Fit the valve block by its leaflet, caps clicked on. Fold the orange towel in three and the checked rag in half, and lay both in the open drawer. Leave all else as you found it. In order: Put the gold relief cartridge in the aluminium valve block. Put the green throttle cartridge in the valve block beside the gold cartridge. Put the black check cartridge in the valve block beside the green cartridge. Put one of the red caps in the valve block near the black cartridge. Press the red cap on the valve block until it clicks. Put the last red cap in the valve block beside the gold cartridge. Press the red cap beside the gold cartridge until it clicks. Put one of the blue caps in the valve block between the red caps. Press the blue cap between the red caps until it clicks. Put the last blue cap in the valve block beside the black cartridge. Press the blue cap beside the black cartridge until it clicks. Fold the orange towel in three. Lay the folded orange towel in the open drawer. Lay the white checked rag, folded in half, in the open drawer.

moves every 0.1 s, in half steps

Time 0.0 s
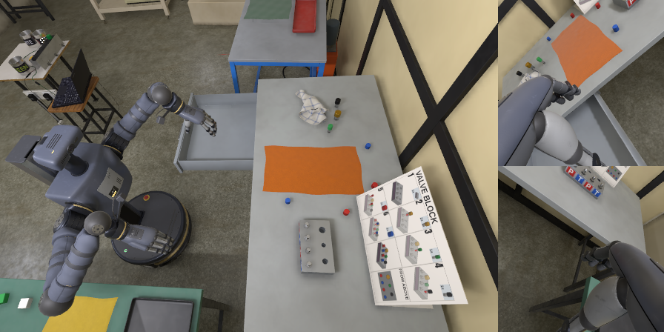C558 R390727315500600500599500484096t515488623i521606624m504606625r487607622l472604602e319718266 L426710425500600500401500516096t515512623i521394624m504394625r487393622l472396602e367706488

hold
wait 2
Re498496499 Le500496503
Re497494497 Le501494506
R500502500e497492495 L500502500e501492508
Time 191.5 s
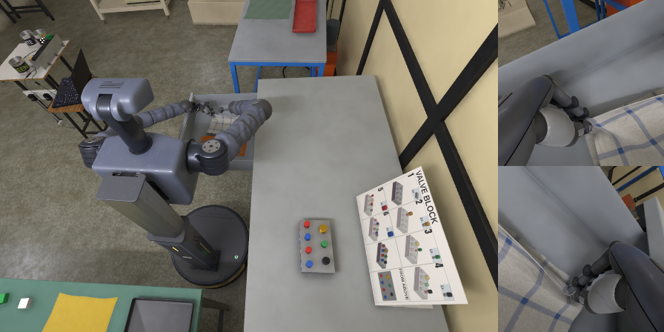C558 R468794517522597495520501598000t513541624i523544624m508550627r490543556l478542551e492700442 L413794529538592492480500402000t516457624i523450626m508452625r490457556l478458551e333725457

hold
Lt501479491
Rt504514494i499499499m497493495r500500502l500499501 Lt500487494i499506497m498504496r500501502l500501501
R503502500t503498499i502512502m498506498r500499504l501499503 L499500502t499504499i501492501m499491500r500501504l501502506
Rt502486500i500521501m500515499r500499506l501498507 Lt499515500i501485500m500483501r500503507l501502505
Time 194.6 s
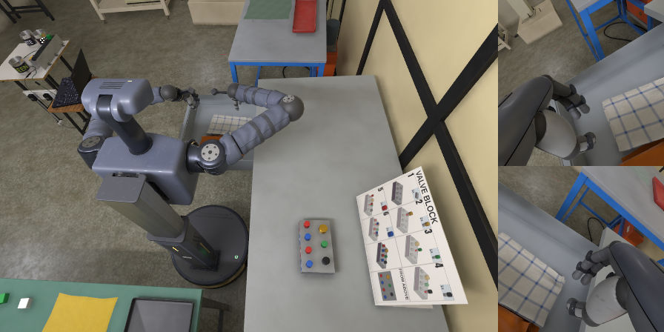C558 R460741493494600501510500599027t515526624i524567625m506568625r490540566l479539560e520673416 L403741499519598499489501401027t515474624i524433625m506432625r490460566l479461559e311701462

hold
hold
hold
R503498497 L503498497
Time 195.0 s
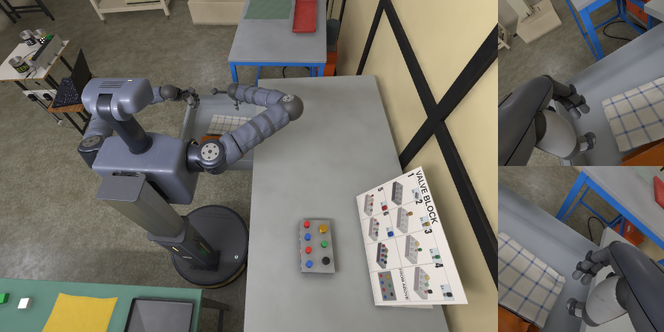C558 R460742493494600500510500599027t515526624i524567625m506568625r490540566l479539560e520673416 L403742499519598498489500401027t515474624i524433625m506432625r490460566l479461559e311701462

R501500498
hold
hold
hold
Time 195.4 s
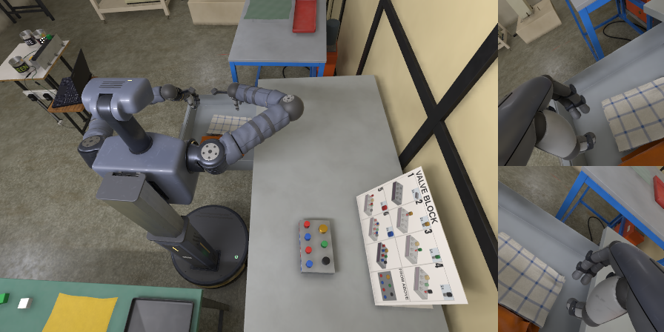C558 R461742493494600500510501599027t515526624i524567625m506568625r490540566l479539560e520673416 L404742499519598498489500401027t515474624i524433625m506432625r490460566l479461559e311701462

hold
hold
hold
hold
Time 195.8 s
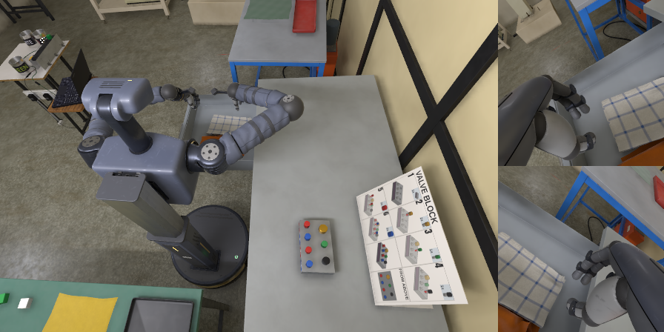C558 R461742493494600500510501599027t515526624i524567625m506568625r490540566l479539560e520673416 L404742499519598498489500401027t515474624i524433625m506432625r490460566l479461559e311701462

hold
hold
hold
hold
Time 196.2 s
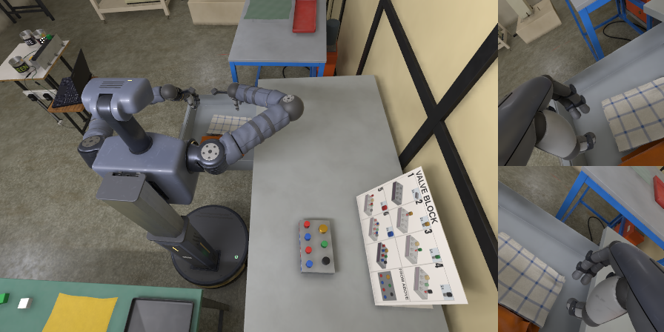C558 R461742493494600500510501599027t515526624i524567625m506568625r490540566l479539560e520673416 L404742499519598498489500401027t515474624i524433625m506432625r490460566l479461559e311701462

done
